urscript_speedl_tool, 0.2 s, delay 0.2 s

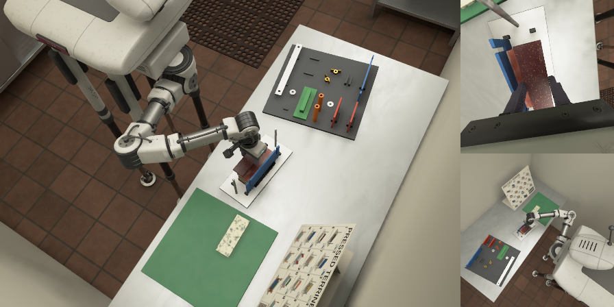R -50 1316 637, 0 100 -1, -78 0 63, 44. Base. Camera 1416, -8 89 44, 100 9 0

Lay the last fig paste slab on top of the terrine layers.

speedl(in_tool([-0.003, -0.003, 0.024, -0.01, -0.02, 0.00]), a=5)
rq_move(125)
set_base([0.000, 0.000, 0.00])
